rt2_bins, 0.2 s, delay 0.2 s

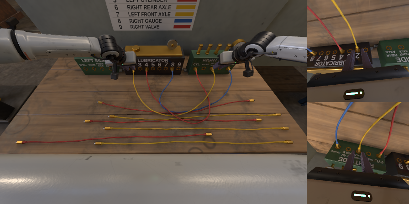R 649 -370 103, 57 -5 -82, -3 100 -8, 24. L 642 131 98, 58 -8 -81, 2 100 -9, 24. Base. Head 0 57. Camera 139 0 520, 54 0 -84, 0 -100 0

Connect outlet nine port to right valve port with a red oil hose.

0 117 115 130 128 127 102 207 116 139 131 129 128 151 206 128 128 128 128 128
